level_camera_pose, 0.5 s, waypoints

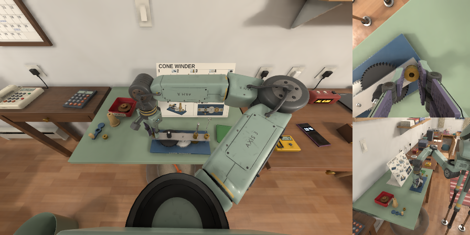R -103 461 307, 0 100 0, -79 0 61, 22. Base. Head 1 49. Camera 543, 0 75 66, 100 0 0
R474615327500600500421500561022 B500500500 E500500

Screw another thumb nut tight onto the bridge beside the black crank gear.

R474616327500600499503501600017
